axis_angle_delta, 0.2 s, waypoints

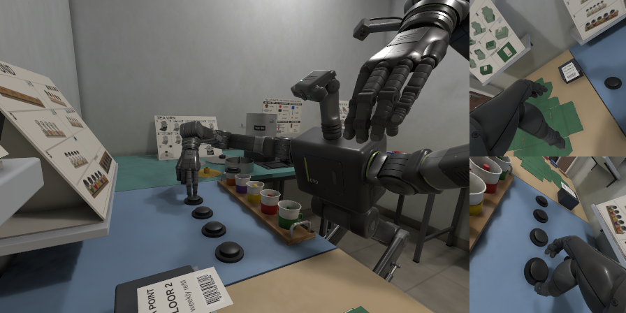R 557 -233 46, 1 2 -100, 49 87 2, 64, tips 15 7 125, 23 86 126, 6 86 125, -10 40 66, -22 39 59. L 515 299 304, 0 0 -100, -100 0 0, 96, tips 15 12 123, 21 -106 124, 4 -106 125, -13 -107 122, -28 -104 102. Base. Camera 861 443 327, -56 -80 -21, -82 57 3

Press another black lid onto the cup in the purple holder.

right position: 0.0 0.0 0.0; rotation: -0.09 -0.97 -0.21 0.2; gripper: 6.4; thumb: 0.0 0.0 0.0; index: 0.0 0.0 0.0; middle: 0.0 0.0 0.0; ring: 0.0 0.0 0.0; little: 0.0 0.0 -0.1
left position: 0.0 0.0 0.0; rotation: -0.79 0.61 0.05 0.1
base: 0.0 0.0 0.0
